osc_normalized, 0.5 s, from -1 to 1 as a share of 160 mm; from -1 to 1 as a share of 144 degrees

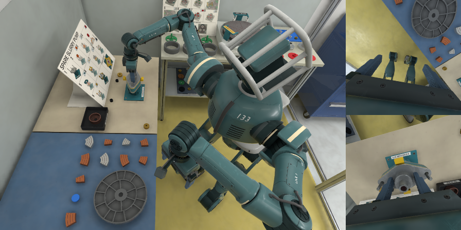R 235 -526 126, -1 0 -100, 58 81 0, 54. L 413 56 247, 0 0 -100, 0 -100 0, 110. Base. Camera 627 235 889, -42 -45 -79, -79 61 8

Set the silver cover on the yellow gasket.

[0.000, -0.002, 0.190, 0.000, 0.000, 0.000, 0.03, 0.000, 0.000, 0.000, 0.000, 0.000, 0.000, -1.00, 0.000, 0.000, 0.000]
